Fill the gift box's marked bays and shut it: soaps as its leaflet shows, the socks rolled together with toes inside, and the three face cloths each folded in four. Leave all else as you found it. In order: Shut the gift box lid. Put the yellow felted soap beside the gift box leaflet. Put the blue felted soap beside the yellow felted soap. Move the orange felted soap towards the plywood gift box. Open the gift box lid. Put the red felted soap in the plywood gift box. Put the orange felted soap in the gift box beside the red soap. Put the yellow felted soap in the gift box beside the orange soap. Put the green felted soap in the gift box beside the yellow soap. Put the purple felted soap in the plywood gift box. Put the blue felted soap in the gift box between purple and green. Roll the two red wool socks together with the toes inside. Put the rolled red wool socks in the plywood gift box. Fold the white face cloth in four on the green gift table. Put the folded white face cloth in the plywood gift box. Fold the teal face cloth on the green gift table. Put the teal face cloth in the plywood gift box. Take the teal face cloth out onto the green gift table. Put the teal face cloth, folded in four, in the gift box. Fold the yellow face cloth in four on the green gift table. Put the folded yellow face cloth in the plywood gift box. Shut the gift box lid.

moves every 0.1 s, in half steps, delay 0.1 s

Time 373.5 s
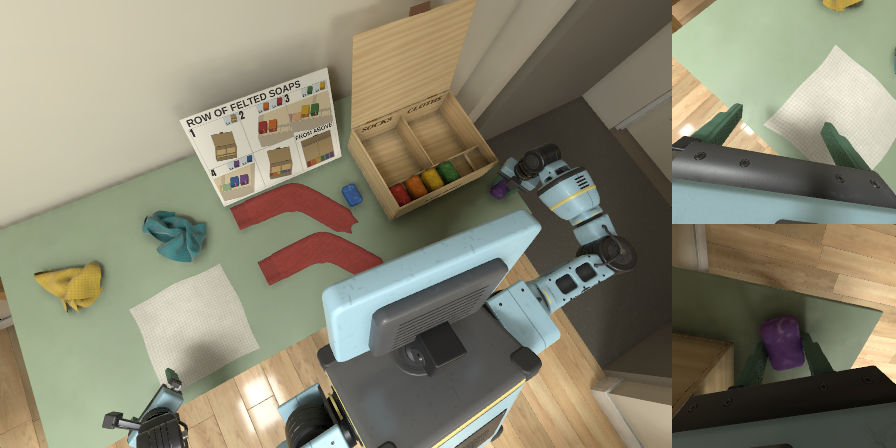C571 R671754372500600500579500439048e696695299 L418733217457587525551500586110e465710134

R500502500500500500497
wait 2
R500476500
R502446499500500500497
R502418499
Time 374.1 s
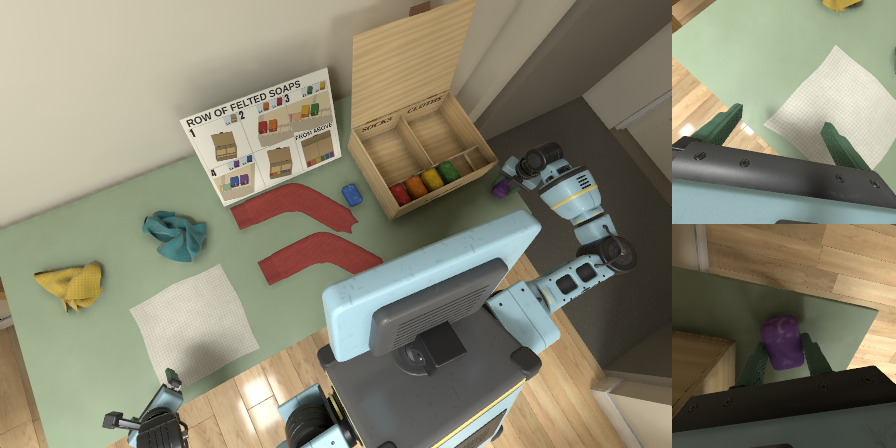C571 R671751372500600500579500439046e697695299 L418733217457587525551500586110e465710134

R500406500
R498412501501492497500e497502512
R495424504503482497500e494504516
R488440507502474495500
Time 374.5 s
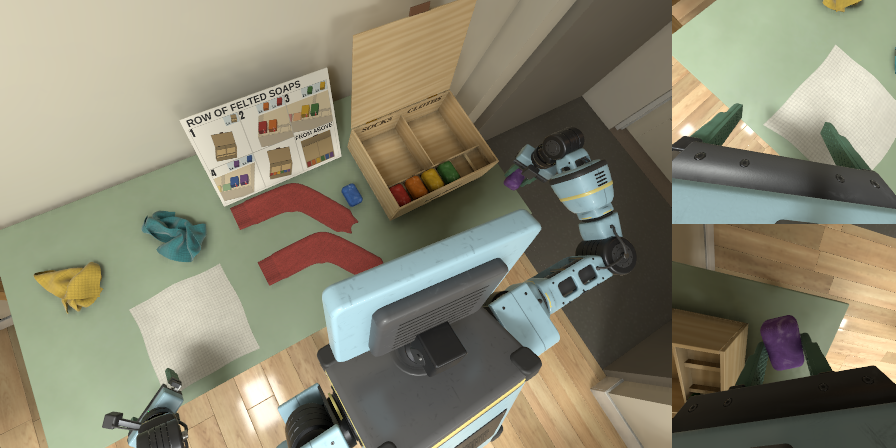C571 R671732372501600501582500442046e696695300 L418733217457587525551500586110e465710134

R482452508501470493500
R474462511501466493500
R469468513501466493500
R467478514501466493500
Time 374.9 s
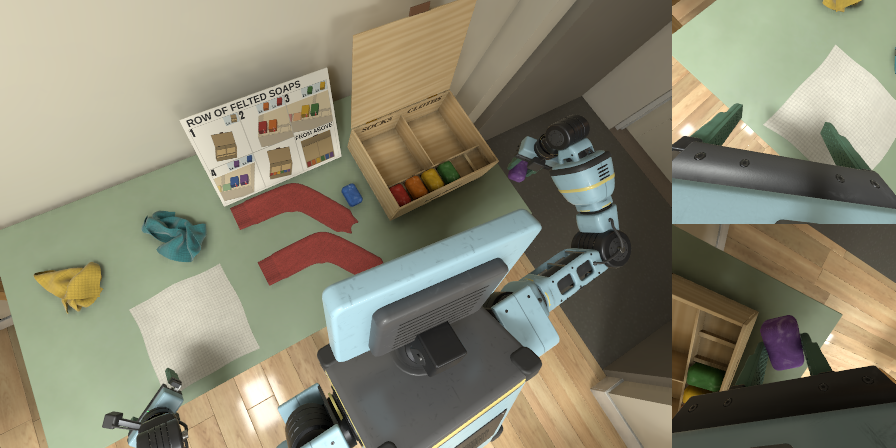C571 R667722373505600503592496460046e693694305 L418733217457587525551500586110e465710134

R469486515503466492500
R469492515502468488500
R468496518498468486500
R464500522498468486500
